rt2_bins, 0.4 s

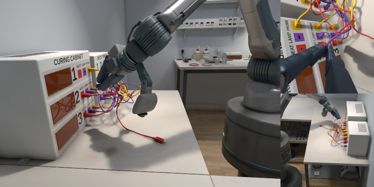R 549 452 165, 78 -10 -62, -57 28 -77, 9. Base. Camera 164 904 314, 45 -84 -30, -88 -47 -3

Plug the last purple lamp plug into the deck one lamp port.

0 152 107 146 98 77 63 255 128 128 128
